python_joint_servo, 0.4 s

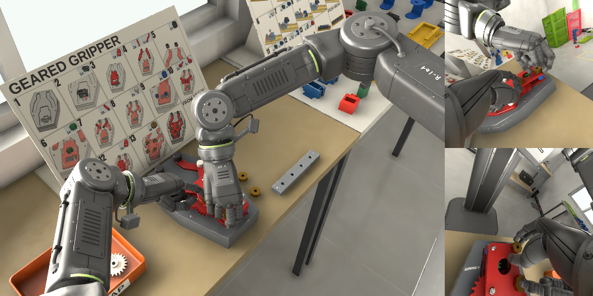R joints 96 28 -107 90 133 -72 -90, 439 -44 76, 1 0 -100, -76 64 -1, 26, tips 13 20 104, 20 58 106, 5 58 105, -8 34 55, -18 33 50. L joints 80 22 -92 64 137 -71 -65, 514 1 65, -32 -17 -93, 14 97 -22, 0, tips 27 -65 79, 24 -92 102, 4 -33 54, -8 -31 50, -19 -31 46. Torso joints 604. Base. Camera 199 316 701, 40 -56 -72, -80 -59 1
right.servo_j([1.673, 0.485, -1.874, 1.570, 2.327, -1.251, -1.579])
right.gripper.move(0.026)
right.move_thumb(0.013, 0.020, 0.104)
right.move_index(0.020, 0.058, 0.106)
right.move_middle(0.005, 0.058, 0.105)
right.move_ring(-0.008, 0.034, 0.055)
right.move_little(-0.018, 0.033, 0.050)
left.servo_j([1.400, 0.378, -1.599, 1.114, 2.391, -1.235, -1.140])
left.gripper.move(0.000)
left.move_thumb(0.027, -0.065, 0.079)
left.move_index(0.024, -0.092, 0.102)
left.move_middle(0.004, -0.033, 0.054)
left.move_ring(-0.008, -0.031, 0.050)
left.move_little(-0.019, -0.031, 0.046)
torso.move(0.604)
base.move(0.000, 0.000, 0.000)

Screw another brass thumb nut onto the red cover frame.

right.servo_j([1.710, 0.377, -1.939, 1.468, 2.388, -1.393, -1.828])
right.move_middle(0.006, 0.058, 0.105)
right.move_little(-0.018, 0.033, 0.049)
left.servo_j([1.401, 0.373, -1.608, 1.111, 2.380, -1.232, -1.135])
left.move_index(0.021, -0.079, 0.105)
left.move_ring(-0.008, -0.032, 0.049)
left.move_little(-0.018, -0.031, 0.046)
